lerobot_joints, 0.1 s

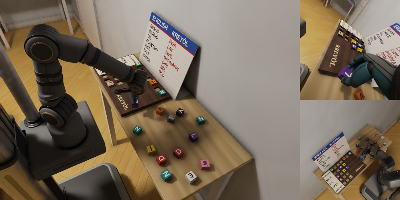R joints 45 0 28 129 41 55 -104, 363 5 84, -8 -6 -100, 45 89 -9, 26, tips 12 20 104, 18 58 105, 3 59 105. Torso joints 468. Base. Camera 102 -632 755, 34 64 -69, 88 -47 0
{"j1.pos": 45.0, "j2.pos": -0.1, "j3.pos": 28.3, "j4.pos": 129.5, "j5.pos": 40.5, "j6.pos": 54.7, "j7.pos": -104.4, "grip.pos": 32, "thumb_x.pos": 12.5, "thumb_y.pos": 20.0, "thumb_z.pos": 104.4, "index_x.pos": 17.7, "index_y.pos": 57.8, "index_z.pos": 105.5, "middle_x.pos": 3.4, "middle_y.pos": 58.8, "middle_z.pos": 105.3, "t1.pos": 467.9, "forward.pos": 0.0, "left.pos": 0.0, "turn_left.pos": 0.0}

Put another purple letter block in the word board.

{"j1.pos": 42.8, "j2.pos": -3.2, "j3.pos": 30.3, "j4.pos": 131.4, "j5.pos": 41.6, "j6.pos": 48.5, "j7.pos": -91.0, "grip.pos": 14, "thumb_x.pos": 13.5, "thumb_y.pos": 30.9, "thumb_z.pos": 102.2, "index_x.pos": 17.4, "index_y.pos": 50.0, "index_z.pos": 103.7, "middle_x.pos": 3.4, "middle_y.pos": 55.9, "middle_z.pos": 104.5, "t1.pos": 467.9, "forward.pos": 0.0, "left.pos": -0.1, "turn_left.pos": 0.0}
